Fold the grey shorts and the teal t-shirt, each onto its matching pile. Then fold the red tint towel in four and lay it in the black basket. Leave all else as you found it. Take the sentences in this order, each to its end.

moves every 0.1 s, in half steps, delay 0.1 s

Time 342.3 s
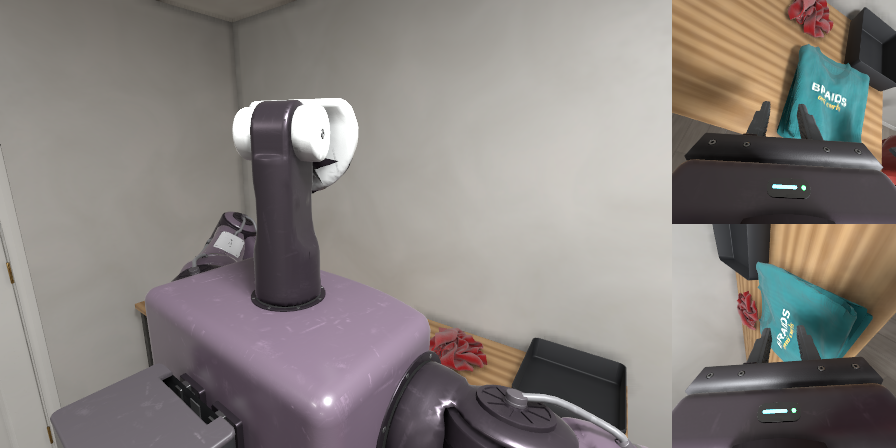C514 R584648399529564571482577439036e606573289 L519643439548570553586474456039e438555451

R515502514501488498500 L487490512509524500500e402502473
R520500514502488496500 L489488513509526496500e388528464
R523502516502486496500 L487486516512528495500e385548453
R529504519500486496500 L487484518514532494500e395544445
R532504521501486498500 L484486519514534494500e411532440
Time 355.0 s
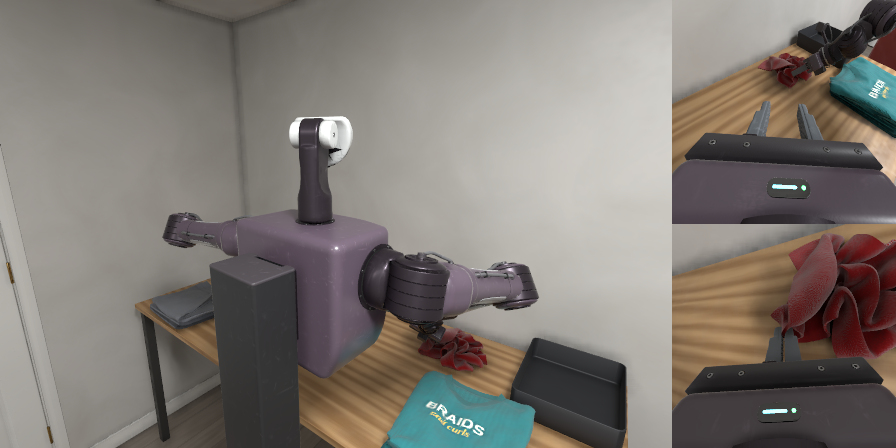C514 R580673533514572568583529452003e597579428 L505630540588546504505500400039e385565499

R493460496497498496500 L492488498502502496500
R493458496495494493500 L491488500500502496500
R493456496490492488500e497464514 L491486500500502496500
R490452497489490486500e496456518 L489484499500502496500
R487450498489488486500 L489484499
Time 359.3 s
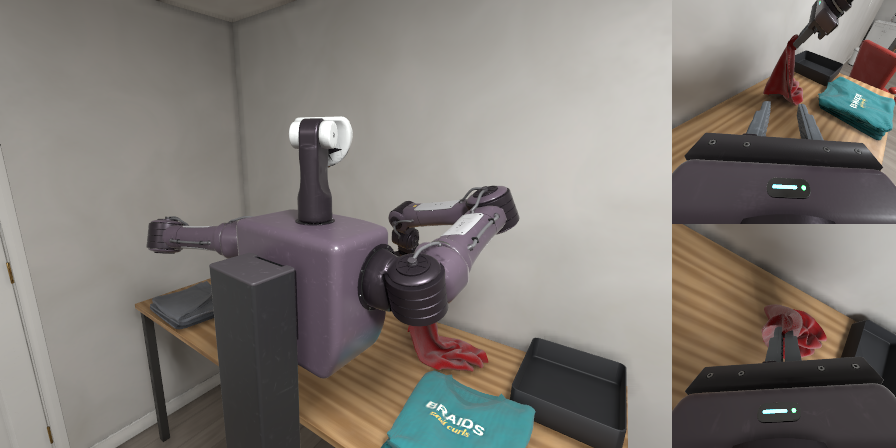C514 R570616533532580551595474483002e586536438 L494613542595532498498500400039e379566486

R512436490497492483500e486464493 L507478499
R512436490496492485500 L505476498500502496500
R510436489495492484500 L505476498
R510438489496492482500 L504476500500500496500
R510436489497490483500 L504476500500500496500
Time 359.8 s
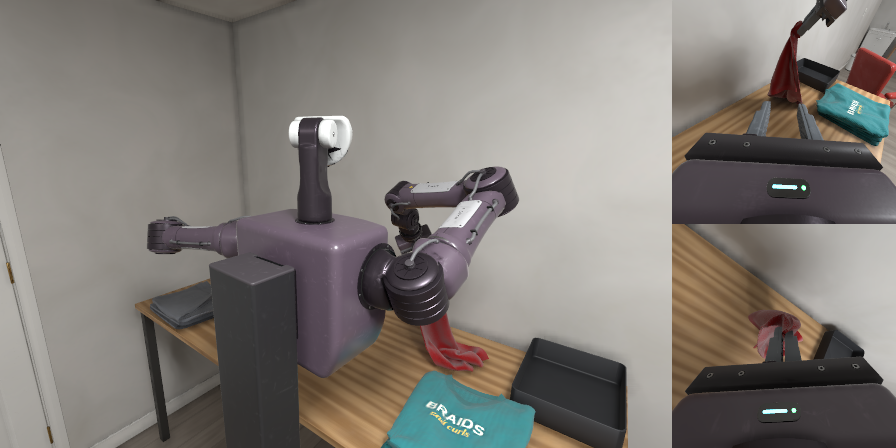C514 R573596531540576551590457492002e583526435 L496606543596529497497500400039e379566486

R510436489496490485500 L503476499
R510436489496492485500e472454484 L505476498500500496500
R512436490497492483500e466450483 L505478498500500496500
R510436489496492482500e474462485 L504478497500502496500
R510436489496492482500e472464484 L504476497500502496500
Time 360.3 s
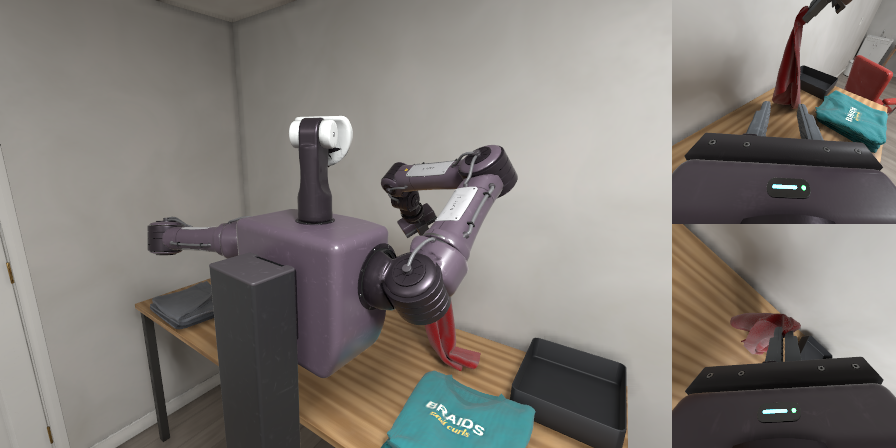C514 R576579529547571552583444501002e578515429 L497600544597525497497500400039e379567486

R512436490497492483500e466460479 L506476501500500496500
R510436489497492483500e472466479 L504476500
R510436489497492483500e473470482 L505476498500500496500
R510436489497492483500e466466479 L505476498
R510436489495492484500e468470479 L504476500500502496500
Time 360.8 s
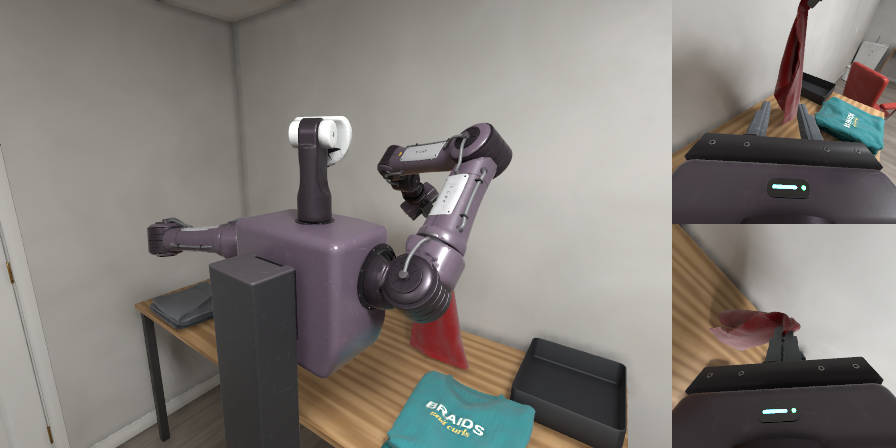C514 R579562528554564554572432509002e571505423 L498594545598521497497500400039e379568486

R510434489496492485500e476478481 L503476499
R512436490497492483500 L504478500500500496500
R512438490497492483500 L505476498
R510436489497492483500 L505476498500500496500
R510434489497492483500 L505478498
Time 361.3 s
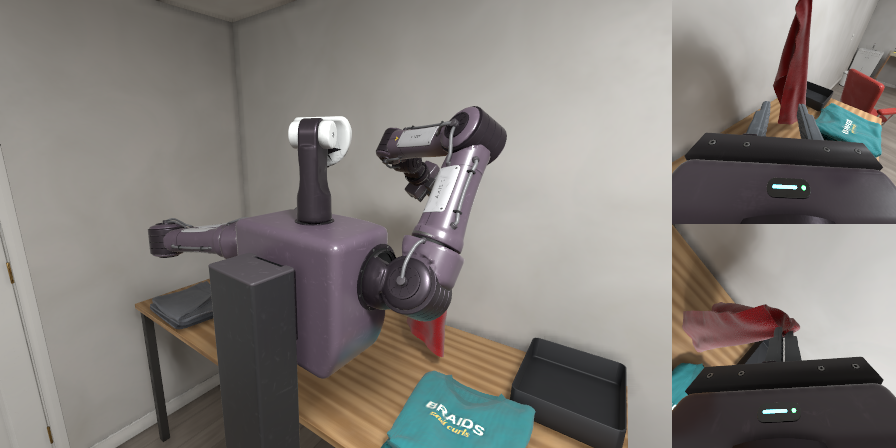C514 R582544526559558556560422517002e564499417 L499588545598518496496500400039e380568487

R510434489496490482500 L504478497500502496500
R507438490495492484500 L504476497
R506450492497494487500 L503480499501500498500
R506464492498496490500 L503486499501500498500
R504480493501498494500
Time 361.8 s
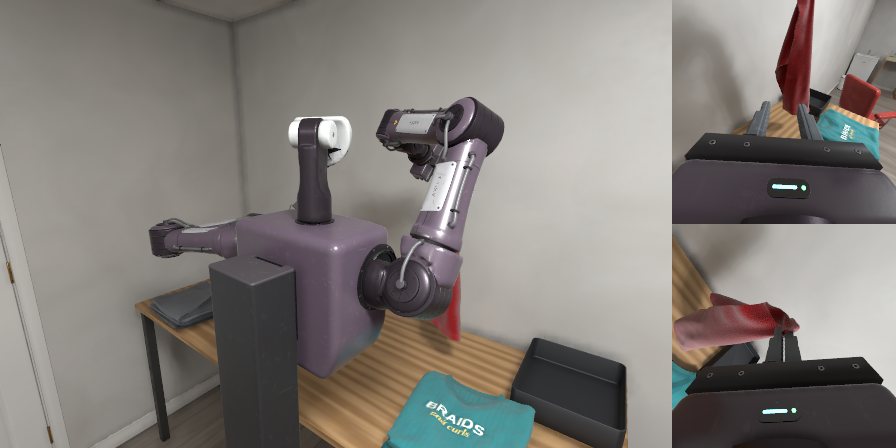C514 R584528524563551559547415524002e561495412 L501583546599515495495500400039e380569488

hold
hold
hold
L500498496
R501498494
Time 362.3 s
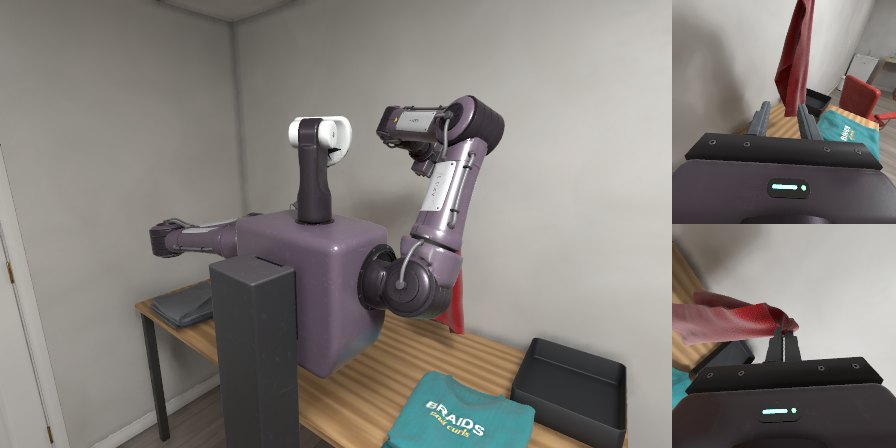C514 R584526524563550559544414525002e560495411 L501582546599514495495500400039e380569488

hold
hold
hold
hold
B500502500
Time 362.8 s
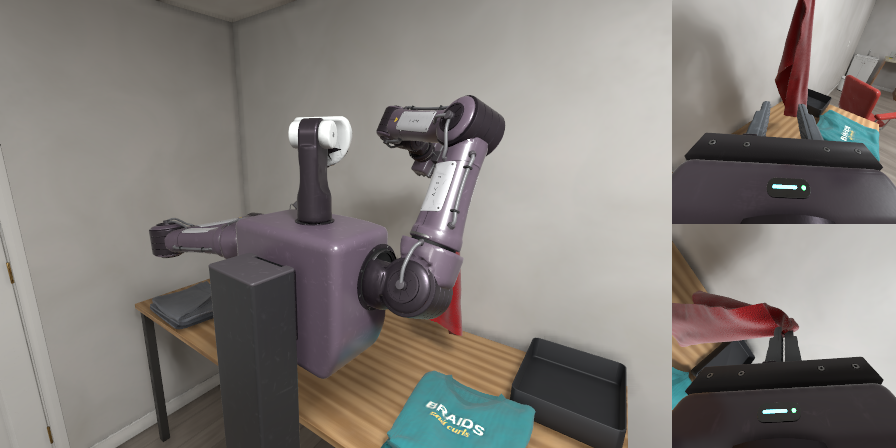C514 R585526524563550559544414525002e561495411 L501582546599514495495500400039e380569488

B499507500
B497515500
B495524500
B493532500
B491538500
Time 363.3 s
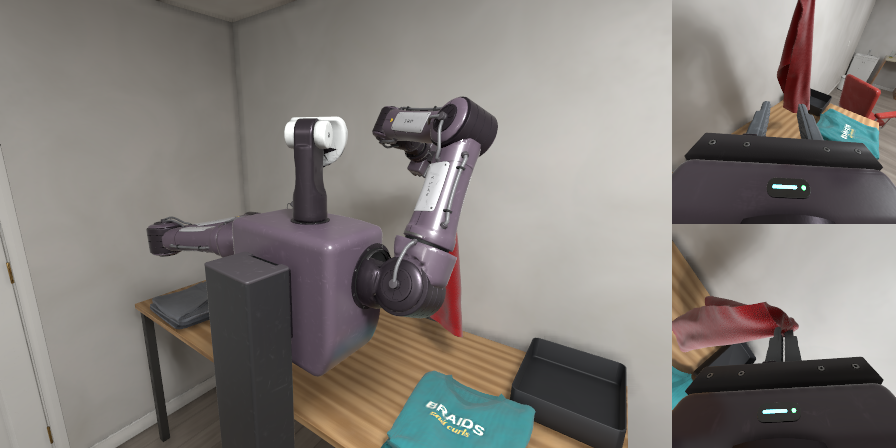C514 R581526526563550560545414524002e555495414 L497582549599515495495500400039e375569491

B490543500
B490548500
B490551500
B489552500
B489551500
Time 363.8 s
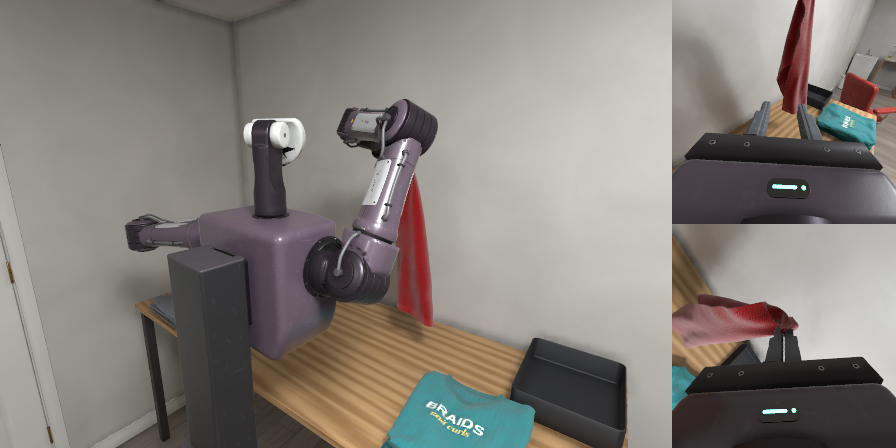C514 R557526539563550559544414524002e533495427 L473582561599514495495500400039e352569503

B490550500
R502498492500498500500 B490548500
B490545500
B492540500
B493533501
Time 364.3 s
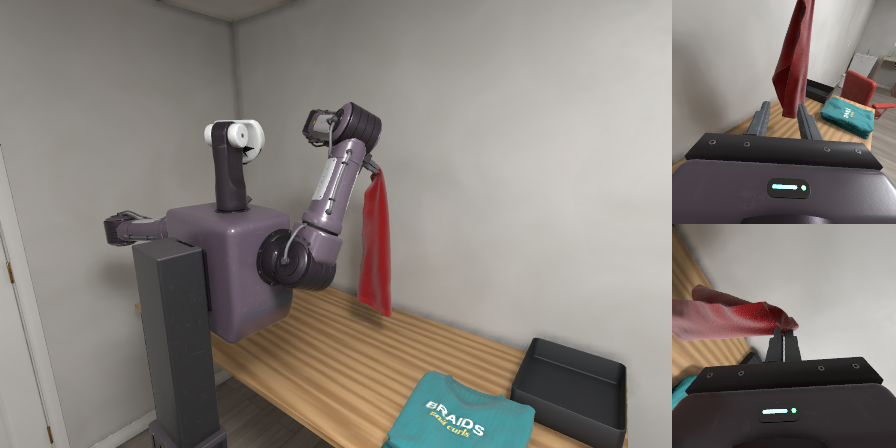C514 R532526553563550560544414525002e509495440 L448582575599514495495500400039e328569517

B494526501
B496518500
B498509499
hold
hold
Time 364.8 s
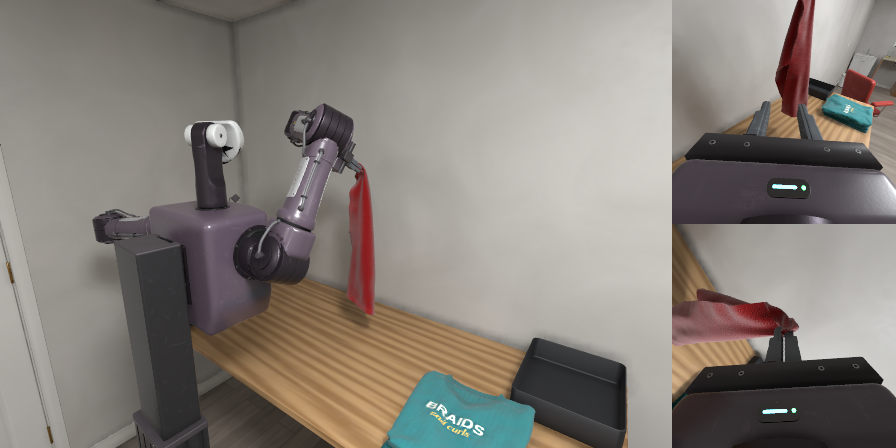C514 R520526560563550560544414525002e498495446 L437582582599514495495500400039e316569524

hold
hold
hold
hold
hold
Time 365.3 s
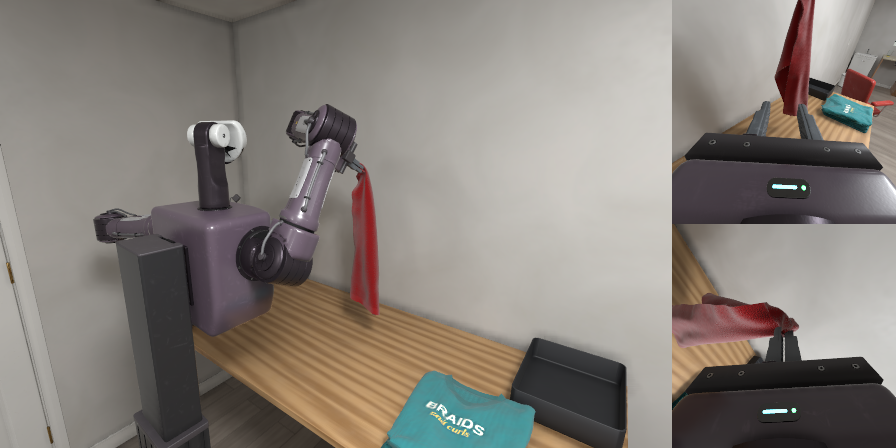C514 R521526559563550560545414525002e497495446 L437582581599514495495500400039e316569523

hold
hold
hold
hold
hold
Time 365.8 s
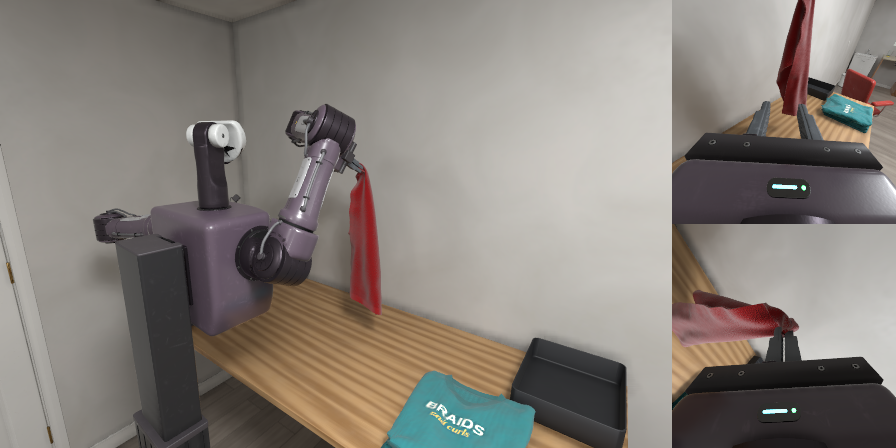C514 R521526559563550560545414525002e497495446 L437582581599514495495500400039e316569523

hold
hold
hold
hold
hold
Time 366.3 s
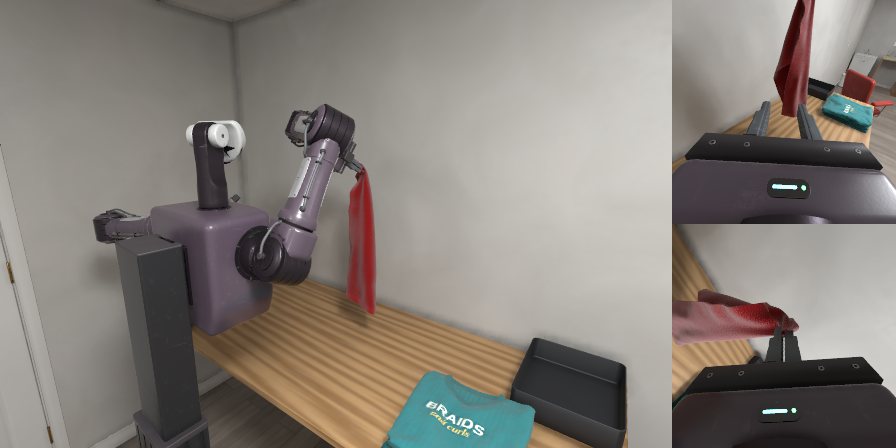C514 R521526559563550560544414525002e497495446 L437582581599514495495500400039e316569523

hold
hold
hold
hold
hold
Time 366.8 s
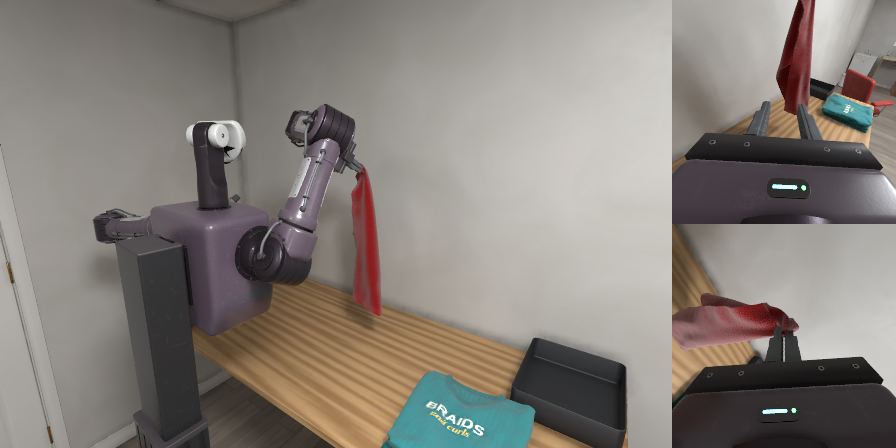C514 R521526559563550560545414525002e497495446 L437582581599514495495500400039e316569523

hold
hold
hold
hold
hold
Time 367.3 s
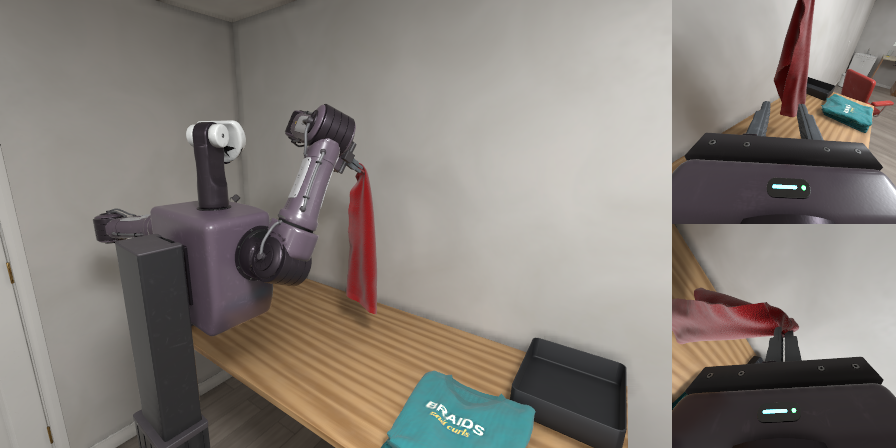C514 R521526559563550560545414525002e497495446 L437582581599514495495500400039e316569523

hold
hold
hold
hold
hold
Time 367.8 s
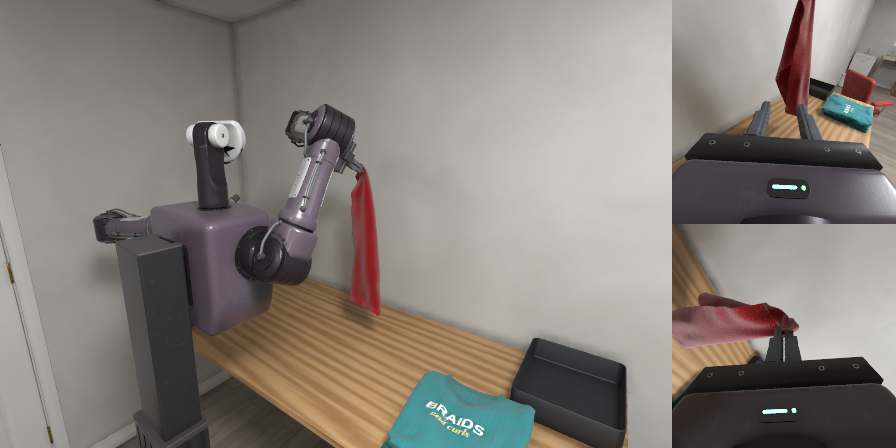C514 R521526559563550560545414525002e497495446 L437582581599514495495500400039e316569523

hold
hold
hold
hold
hold
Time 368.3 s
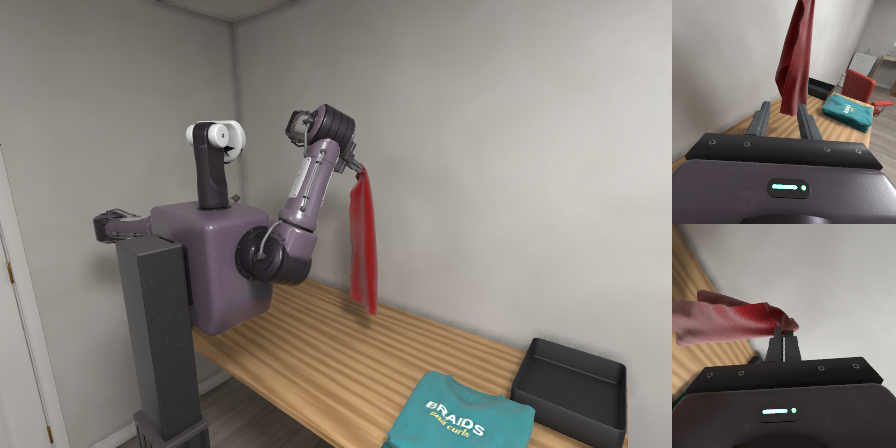C514 R521526559563550560545414525002e497495446 L437582581599514495495500400039e316569523

hold
hold
hold
hold
hold
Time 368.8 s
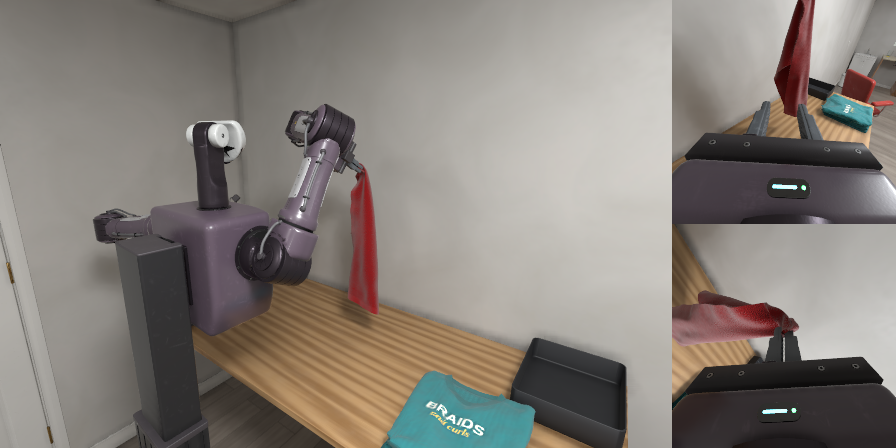C514 R521526559563550560545414525002e497495446 L437582581599514495495500400039e316569523

hold
hold
hold
hold
hold
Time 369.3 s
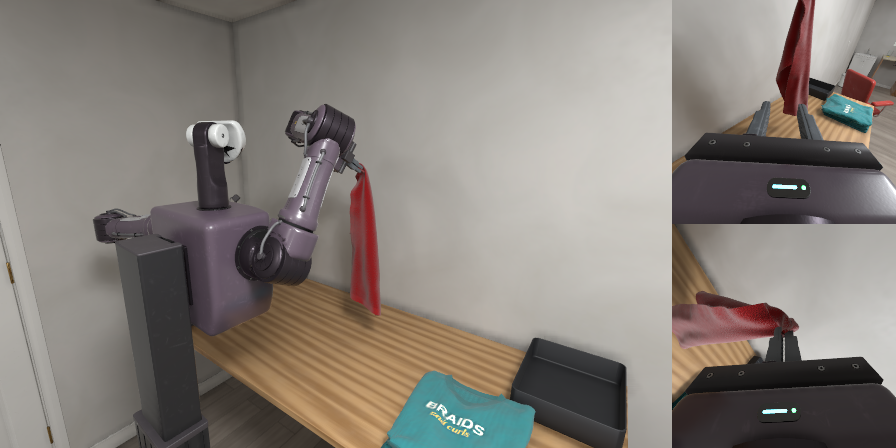C514 R521526559563550560545414525002e497495446 L437582581599514495495500400039e316569523

hold
hold
hold
hold
hold
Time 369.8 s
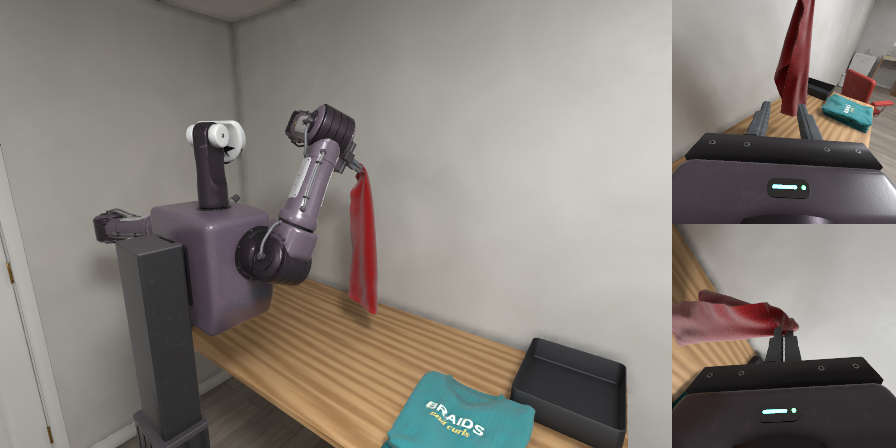C514 R521526559563550560545414525002e497495446 L437582581599514495495500400039e316569523

hold
hold
hold
hold
hold
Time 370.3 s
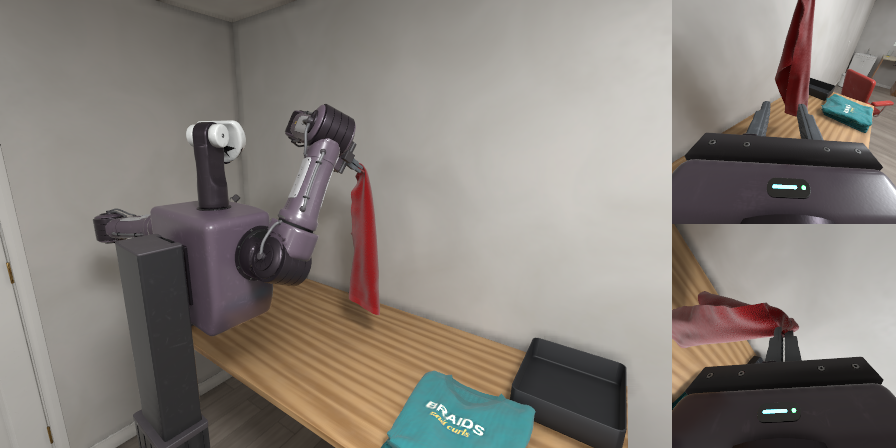C514 R521526559563550560545414525002e497495446 L437582581599514495495500400039e316569523

hold
hold
hold
hold
hold
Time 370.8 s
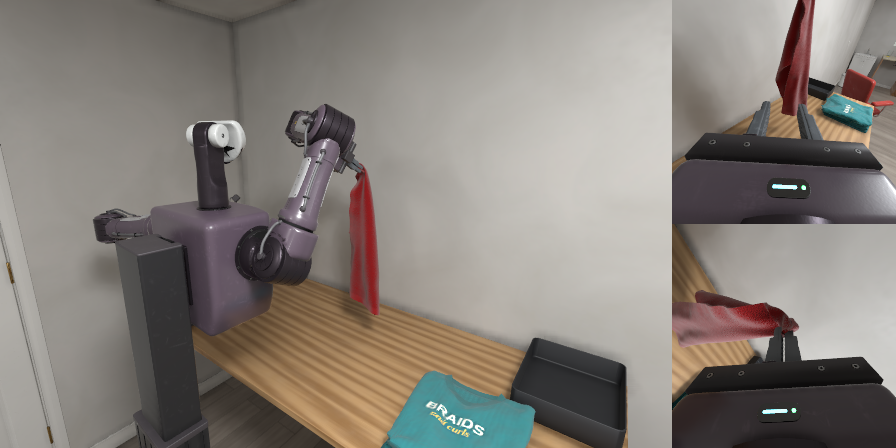C514 R521526559563550560545414525002e497495446 L437582581599514495495500400039e316569523

hold
hold
hold
hold
hold
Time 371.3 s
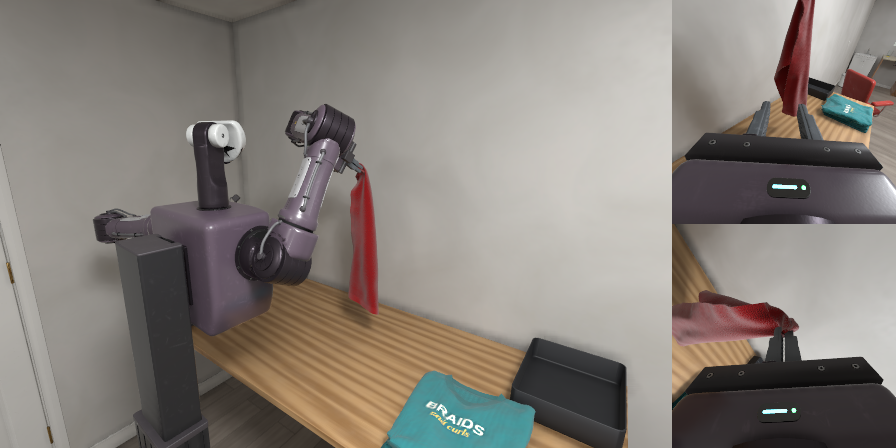C514 R521526559563550560545414525002e497495446 L437582581599514495495500400039e316569523

hold
hold
hold
hold
hold
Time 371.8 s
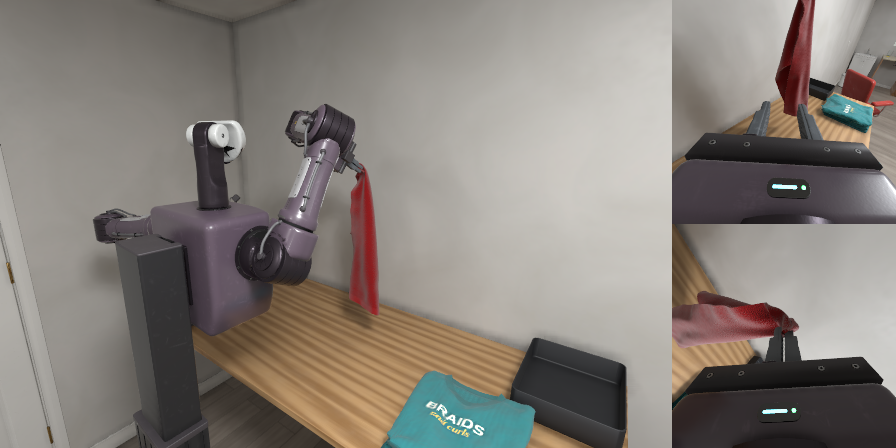C514 R521526559563550560545414525002e497495446 L437582581599514495495500400039e316569523

hold
hold
hold
hold
hold
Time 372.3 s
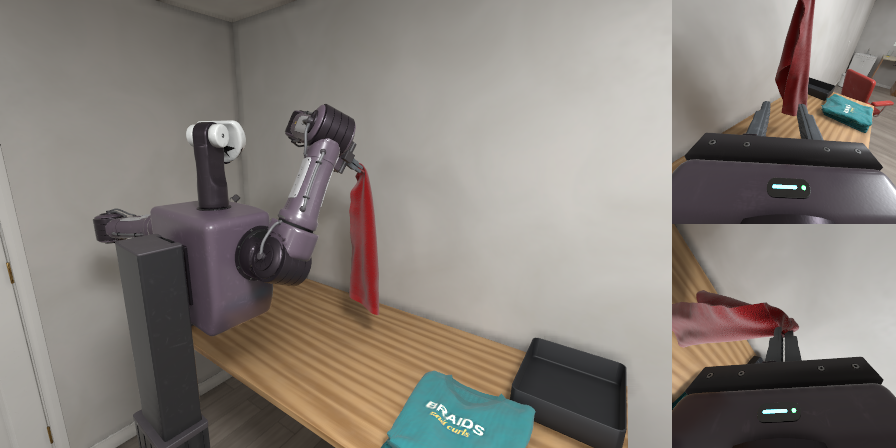C514 R521526559563550560545414525002e497495446 L437582581599514495495500400039e316569523

hold
hold
hold
hold
hold
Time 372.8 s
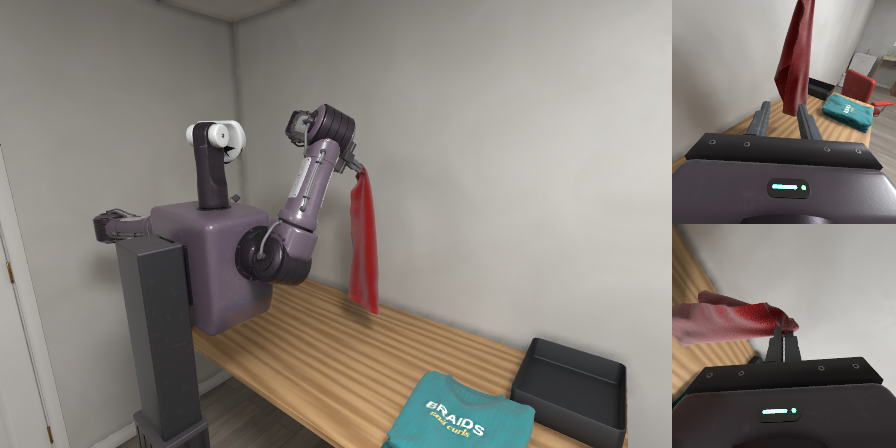C514 R521526559563550560545414525002e497495446 L437582581599514495495500400039e316569523

hold
hold
hold
hold
hold
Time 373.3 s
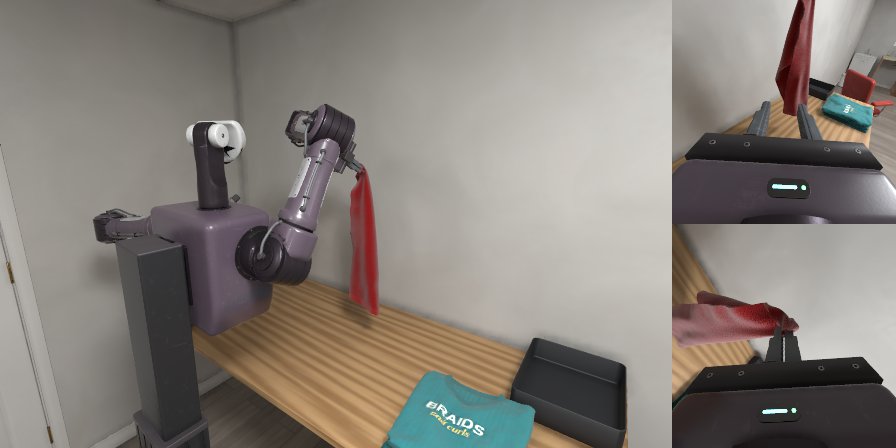C514 R521526559563550560545414525002e497495446 L437582581599514495495500400039e316569523

hold
hold
hold
hold
hold
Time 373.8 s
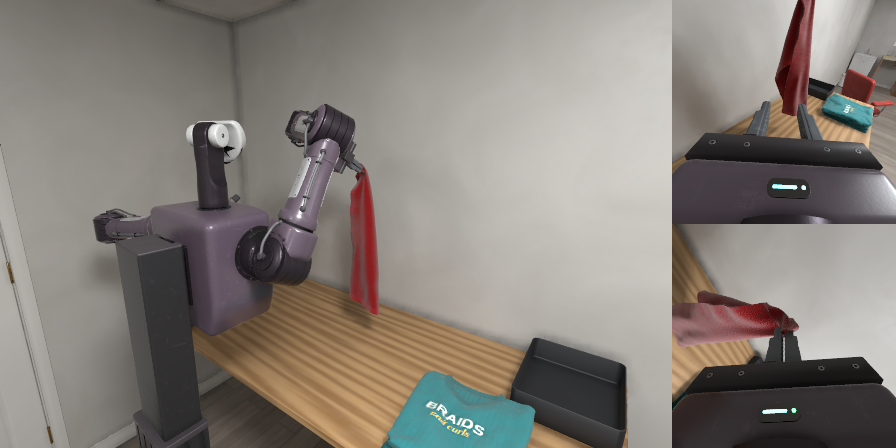C514 R521526559563550560545414525002e497495446 L437582581599514495495500400039e316569523

hold
hold
hold
hold
hold
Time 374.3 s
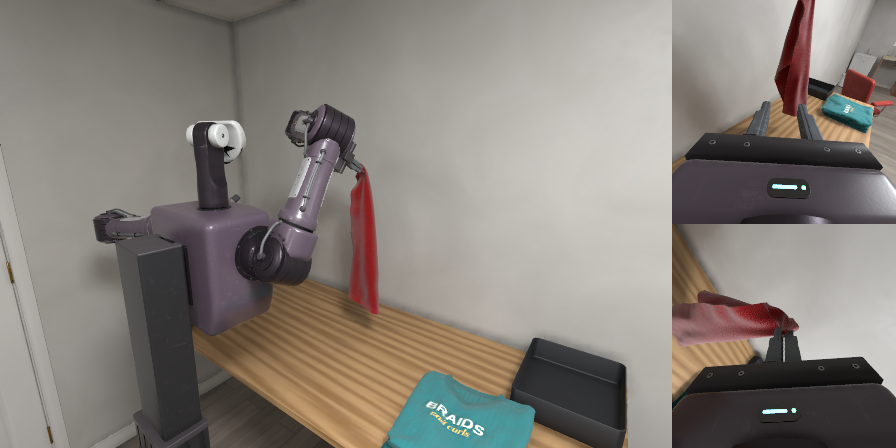C514 R521526559563550560545414525002e497495446 L437582581599514495495500400039e316569523

hold
hold
hold
hold
R500496496500496500500 L504504496500502500503
R498496495500492500500 L509512496500504500504
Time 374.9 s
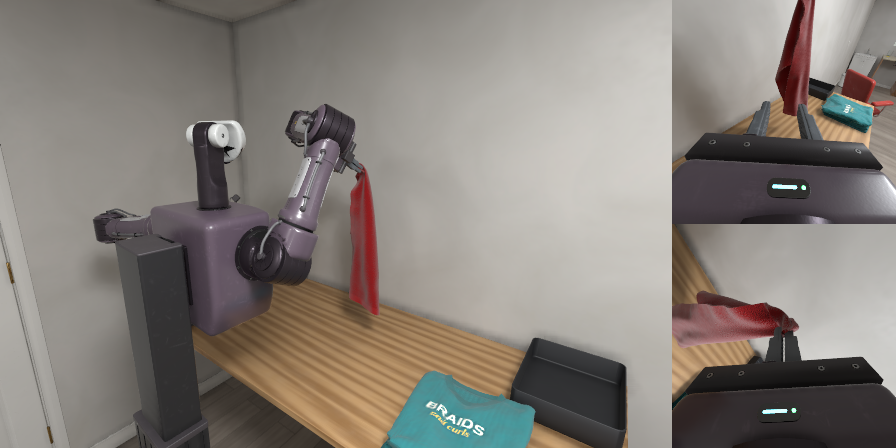C514 R521526559563550560545414525002e497495446 L437582581599514495495500400039e316569523

R499494493501486498500 L515520496500506500500
R499492493501482498500 L520524496500508500506
R499492493500482500500 L521526495500508500500
R499492493500482500500 L521526495500508500500
R496492494500482500500 L520526496502508501500
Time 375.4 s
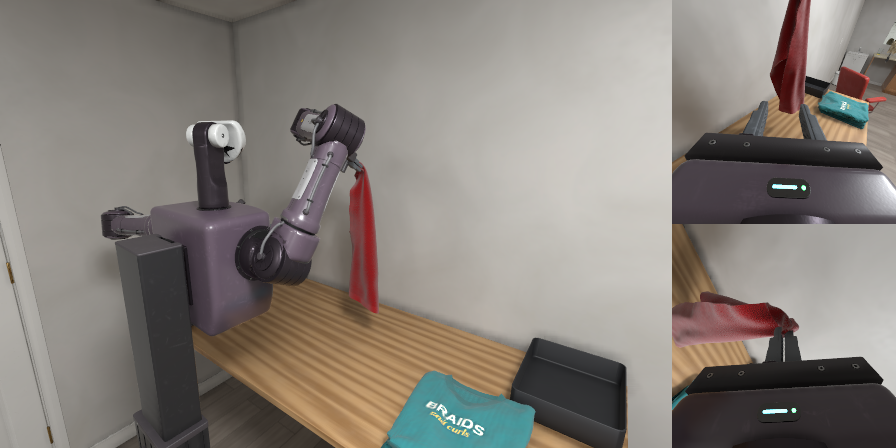C514 R521525558555550567541414531002e503496440 L442588581598514489489499401045e319567530

R496492494500482500500 L520526496502508501504
R496492494500480500500 L520526496500508500500
R497492492500480500500 L519526494500508500500
R500494491500482500500 L521526495500508500500
R497492492500482500500 L521526495500508500504
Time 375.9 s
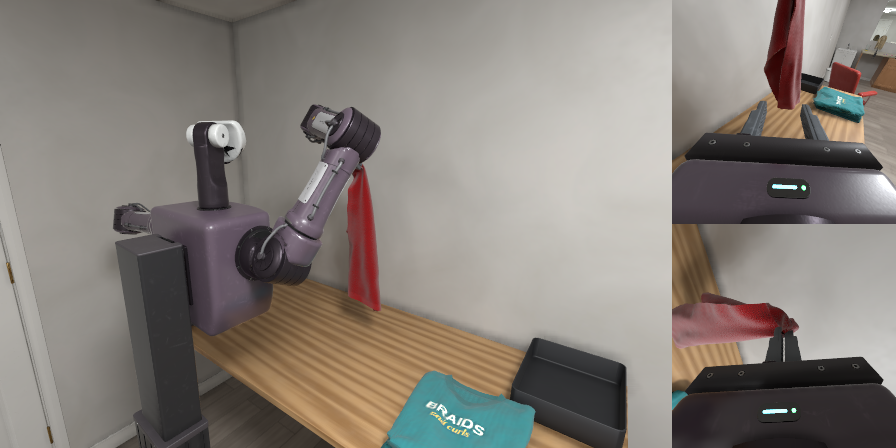C514 R520523558542550576535414537002e510498433 L447596581597514481481500402049e324565538

R496492494501482498500 L521526495500508500500
R497492492501482498500 L520526496500508500500
R496492491500482500500 L520526496501508498500
R497492492500482500500 L519526494500508500504
R497492492500482500500 L519526494500508500500
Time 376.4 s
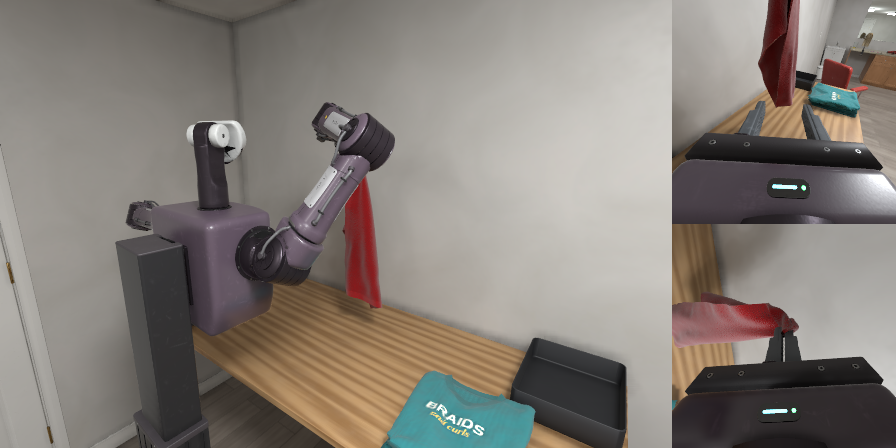C514 R519521557528550582528414543002e516501428 L453604581595514473473500404053e330564547

R498492490500480500500 L520526496502508501500
R497492492500480500500 L520526496502508501500
R497494492500482500500 L521524495500508500504
R497492492500482500500 L521526495500508500500
R496490491500482500500 L520526496500508500500
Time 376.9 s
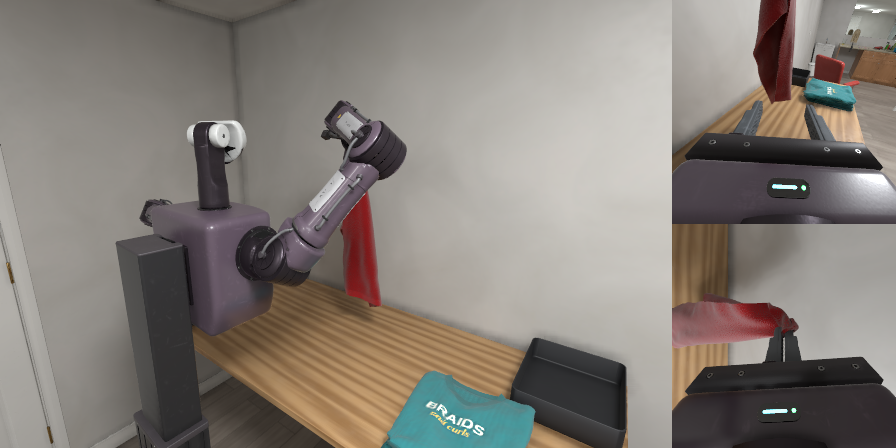C514 R518520556513550585520414547002e521505424 L459611580593514465465500406061e338564555

R496492489500482500500 L518526496500508500500
R496492489501482498500 L520526496500508500504e544504529
R498492490501482498500 L520526496500508500500
R497492492500480500500 L520524496501508498500
R496492489500482500500 L518528496500508500500
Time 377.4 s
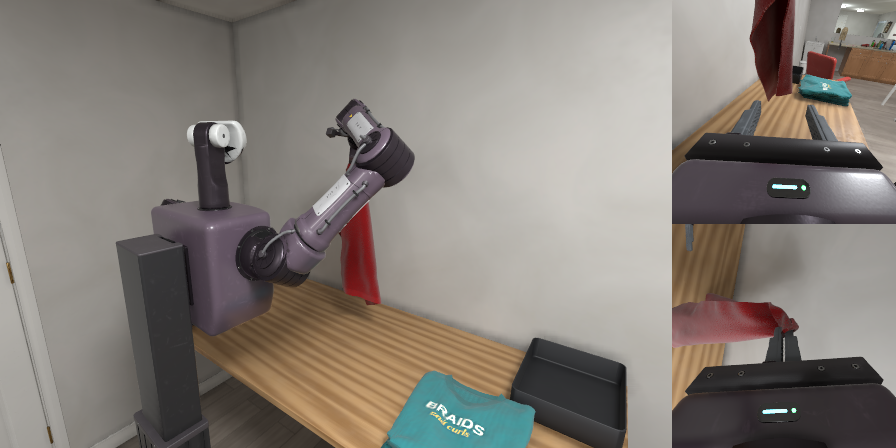C514 R518518554499550587511414550002e524508421 L464619580590514458457500410065e349566562

R496492489502482501500 L521526495502508501504
R496494489500482500500 L521526495502508501500
R498492490500482500500 L518524496500508500500
R497492492500486500500 L515520496500506500500
R497496492501490498500 L511514496500504500500
